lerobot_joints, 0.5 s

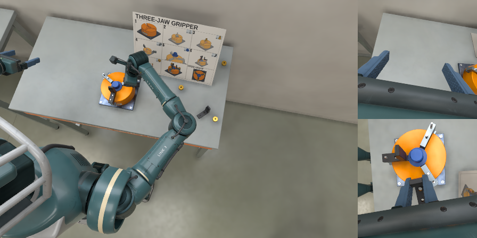R joints 72 27 -76 79 -86 77 -53, 513 -45 148, -9 43 -90, 98 19 -1, 21. L joints 10 41 16 122 -135 85 7, 488 384 239, 74 -6 -67, -8 -100 0, 110. Torso joints 492. Base. Camera 150 -385 1079, 25 7 -97, 23 -97 -1
{"right_j1.pos": 72.4, "right_j2.pos": 26.7, "right_j3.pos": -75.6, "right_j4.pos": 78.9, "right_j5.pos": -85.9, "right_j6.pos": 77.3, "right_j7.pos": -52.9, "right_grip.pos": 19, "left_j1.pos": 9.8, "left_j2.pos": 41.1, "left_j3.pos": 15.5, "left_j4.pos": 121.9, "left_j5.pos": -134.7, "left_j6.pos": 85.2, "left_j7.pos": 6.8, "left_grip.pos": 100, "t1.pos": 492.0, "forward.pos": 0.0, "left.pos": 0.0, "turn_left.pos": 0.0}

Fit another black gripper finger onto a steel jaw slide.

{"right_j1.pos": 75.8, "right_j2.pos": 14.2, "right_j3.pos": -75.8, "right_j4.pos": 60.5, "right_j5.pos": -81.7, "right_j6.pos": 86.8, "right_j7.pos": -76.8, "right_grip.pos": 0, "left_j1.pos": 9.8, "left_j2.pos": 41.1, "left_j3.pos": 15.5, "left_j4.pos": 121.9, "left_j5.pos": -134.7, "left_j6.pos": 85.2, "left_j7.pos": 6.8, "left_grip.pos": 100, "t1.pos": 492.0, "forward.pos": 0.0, "left.pos": 0.0, "turn_left.pos": 0.0}
